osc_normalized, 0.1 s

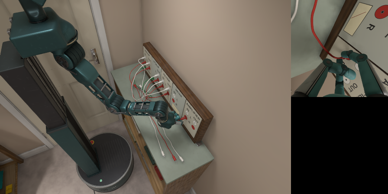R 531 -291 975, 77 2 -64, 64 2 77, 21, tips 0 30 107, 12 7 152, -11 7 152. Base. Camera 151 -727 1864, 23 59 -77, 92 -39 -2

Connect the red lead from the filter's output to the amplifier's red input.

[0.000, 0.000, 0.000, 0.000, 0.000, 0.000, 0.96, 0.000, 0.000, 0.000, -0.019, -0.007, -0.005, 0.006, -0.002, -0.001, 0.000, 0.000, 0.000]
